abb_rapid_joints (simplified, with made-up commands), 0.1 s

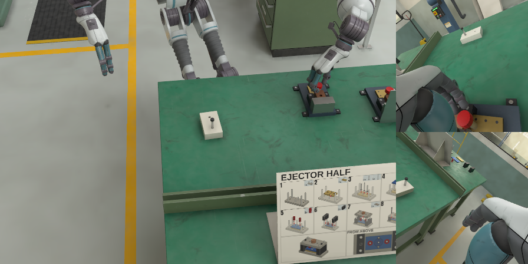R joints 55 143 -34 112 -31 34 160, 540 -605 264, 0 0 -100, 100 0 0, 119, tips 21 -14 152, 30 130 154, 6 130 155. L joints 140 47 -103 87 123 -59 -42, 826 183 88, -1 1 -100, -29 96 1, 38, tips 22 -29 153, 34 -87 154, 9 -87 154. Torso joints 266. Base. Camera 1982 -800 1326, -65 25 -72, 39 92 -2
T_ROB_R: MoveAbsJ [55.2,142.7,-34.3,112.0,-31.4,34.2,160.4], v10, fine, tool0;
T_ROB_R: g_MoveTo 119.0;
T_ROB_R: Set_thumb [21.3,-13.5,151.9];
T_ROB_R: Set_index [30.0,129.6,153.6];
T_ROB_R: Set_middle [5.7,130.3,154.5];
T_ROB_L: MoveAbsJ [140.2,47.4,-103.2,86.6,122.8,-58.8,-42.2], v10, fine, tool0;
T_ROB_L: g_MoveTo 37.8;
T_ROB_L: Set_thumb [21.8,-29.1,153.2];
T_ROB_L: Set_index [33.7,-87.3,154.5];
T_ROB_L: Set_middle [9.2,-87.4,154.3];
Set_torso [266.1];
Set_base [0.0,0.0,0.0];

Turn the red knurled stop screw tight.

T_ROB_R: MoveAbsJ [54.9,142.7,-34.3,112.1,-31.6,33.9,160.4], v30, fine, tool0;
T_ROB_L: MoveAbsJ [145.0,49.8,-109.5,93.9,112.5,-48.0,-18.2], v300, fine, tool0;
T_ROB_L: g_MoveTo 37.7;
T_ROB_L: Set_thumb [22.5,-29.2,153.3];
T_ROB_L: Set_index [33.6,-87.9,154.6];
T_ROB_L: Set_middle [9.2,-87.5,154.0];
Set_torso [268.8];
